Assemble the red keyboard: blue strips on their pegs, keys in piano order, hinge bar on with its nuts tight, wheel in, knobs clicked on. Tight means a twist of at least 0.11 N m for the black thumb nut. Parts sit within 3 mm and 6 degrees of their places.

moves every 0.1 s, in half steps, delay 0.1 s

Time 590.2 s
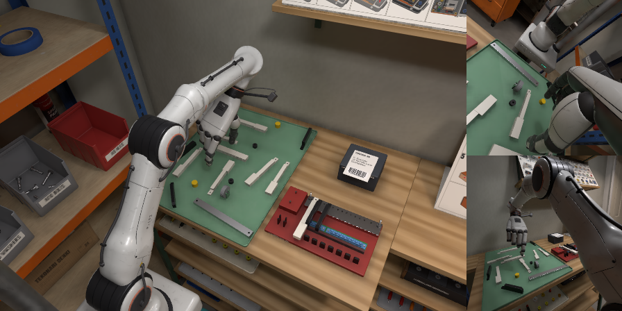C546 R469703457485599508439497420066t521507677i521626678m509562605r486558593l470555585e447629391

R421500562505502509500
R419504565505502509500
R421514564505504507500
R427526560507504505500
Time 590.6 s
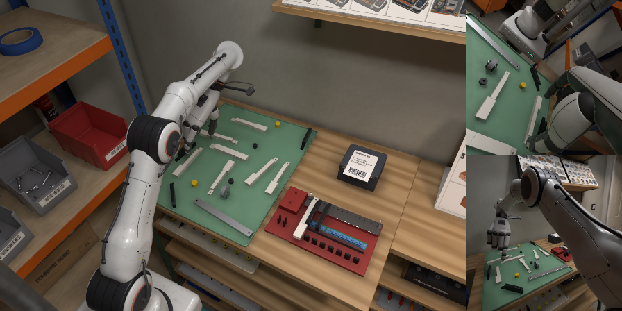C546 R451704471480597510438495422066t521507677i521626678m509562605r486558593l470555585e443635399

R442546548507502505500
R460560533
R482556516
R497540504
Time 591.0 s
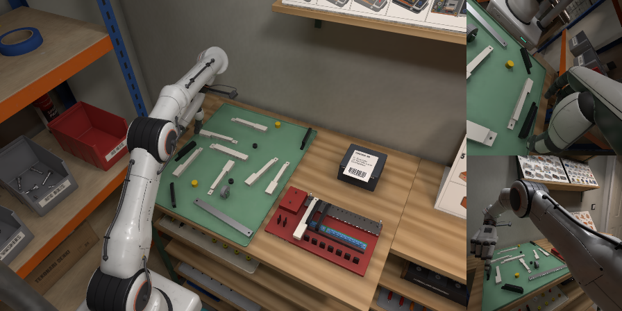C546 R438717481478597511437495422066t521507677i521626678m509562605r486558593l470555585e440641405

R504520498
hold
hold
hold
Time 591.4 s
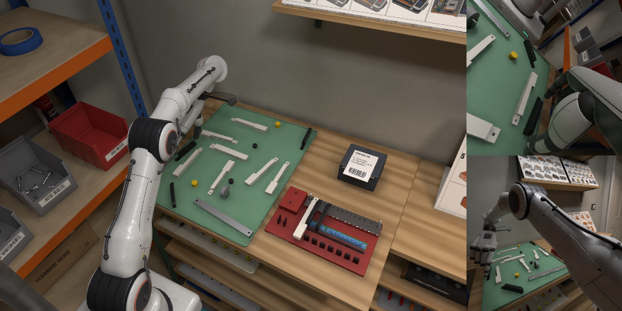C546 R439719481477597513437495422066t521507677i521626678m509562605r486558593l470555585e440641404

hold
hold
R502498498
R504498498
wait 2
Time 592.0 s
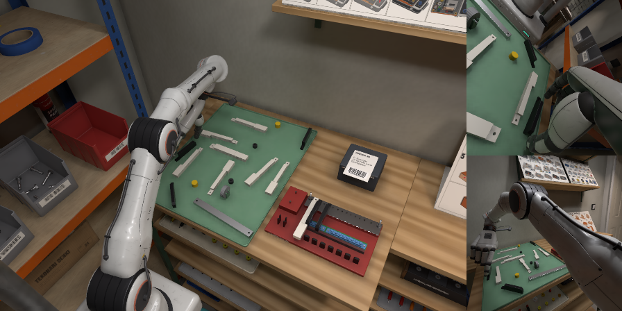C546 R439719481477597513437496422066t521507677i521626678m509562605r486558593l470555585e440641404

hold
R504506498500502500500
R508514497
R506516497500502502500
R502512498
